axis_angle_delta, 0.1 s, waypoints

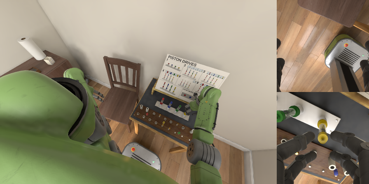R 534 -173 120, 0 1 -100, 45 -89 0, 23, tips 19 -19 146, 18 20 147, -18 19 146, -18 -19 146. L 259 504 185, 0 0 -100, 51 -86 0, 126, tips 18 74 147, 18 -74 147, -18 -74 147, -18 74 147. Base. Camera 95 34 835, 49 26 -84, 47 -88 0

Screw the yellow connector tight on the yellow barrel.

right position: -0.2 -0.1 0.0; rotation: -0.41 0.66 -0.63 0.5; gripper: 2.2; thumb: 0.0 0.0 0.0; index: 0.0 0.0 0.0; middle: 0.0 0.0 0.0; ring: 0.0 0.0 0.0
left position: 0.0 0.0 0.0; rotation: 0.35 0.29 -0.89 0.6
base: -0.1 0.0 0.0
